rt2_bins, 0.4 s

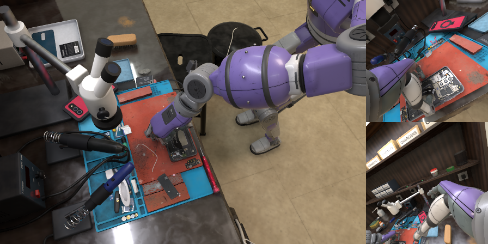R 547 -156 327, 21 85 -47, 98 -17 13, 96, tips 15 -12 123, 21 106 124, 4 106 125, -13 107 122. L 599 255 17, -16 0 -99, -99 0 16, 34, tips 15 -13 109, 15 -80 111, 6 -44 74, -10 -40 66. Camera 692 598 676, -18 -48 -86, -95 32 1

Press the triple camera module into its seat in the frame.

0 128 128 128 128 128 128 0 128 128 128 128 128 128 128 128 128 128 128 128 128 128 126 128 128 128 165 128 128 128 128 128 128 128 128 128 128 128 128
